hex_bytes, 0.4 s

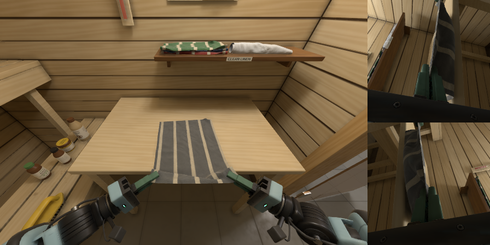R 154 400 181, -81 1 58, -1 -100 1, 2. L -94 401 181, 80 1 60, 0 100 -2, 2. Base. Head 0 42. Camera 1261, 0 67 74, 100 0 0

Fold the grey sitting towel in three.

78391388E98C8B1A83FFF75B6F683862C8205A6FFF800800800800800
